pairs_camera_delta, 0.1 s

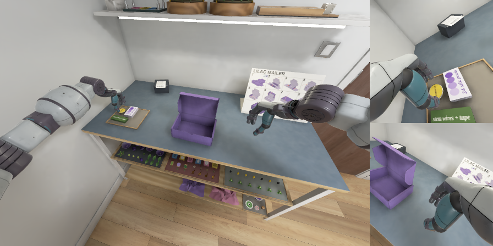R 316 14 609, -20 69 70, 3 -71 71, 50, tips 21 23 153, 30 93 155, 6 93 155. L -447 -116 919, 0 71 71, -4 71 -71, 57, tips 21 -19 154, 30 -97 155, 5 -97 155. Base. Head 0 45. Camera 1447, 0 -71 -71

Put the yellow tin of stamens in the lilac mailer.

R: position x=+0 y=+0 z=+0 grip=+1 thumb thumb_x=+0 thumb_y=+0 thumb_z=+0 middle middle_x=+0 middle_y=-1 middle_z=+0 | L: position x=+2 y=+18 z=+18 rotation rx=+0.2 ry=+0.0 rz=+0.0 grip=-1 thumb thumb_x=+0 thumb_y=+0 thumb_z=+0 index index_x=+0 index_y=+0 index_z=+0 middle middle_x=+0 middle_y=+0 middle_z=+0 | head pan=-0.1 tilt=+0.0
